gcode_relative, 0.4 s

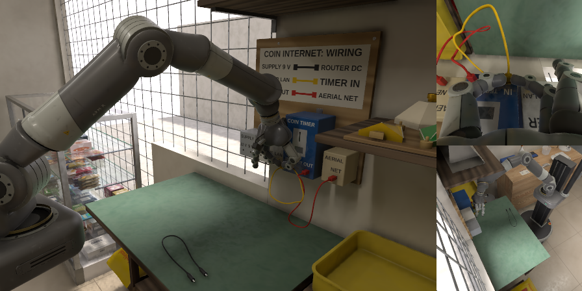R 739 -315 1041, 37 -10 -92, 24 97 -1, 7, tips 0 -18 159, 30 95 176, 0 12 161, -30 94 177. Camera -170 -693 1384, 79 55 -27, 58 -82 0

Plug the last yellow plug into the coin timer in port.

G91 G1 X6.7 Y-2.2 Z0.2 A0.0 B0.0 C0.0 S0.0
